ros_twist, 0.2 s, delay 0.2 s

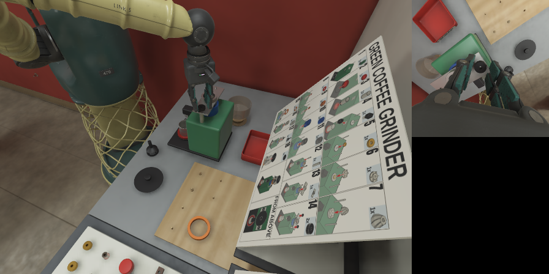R 652 198 1042, 0 1 -100, -29 -96 -1, 33. Camera 1130 -86 1491, -56 35 -75, 55 84 -2

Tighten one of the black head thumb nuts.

twist: {linear: {x: 0.000, y: 0.000, z: 0.000}, angular: {x: -0.02, y: 0.00, z: 1.88}}
gripper: {position: 0.033}
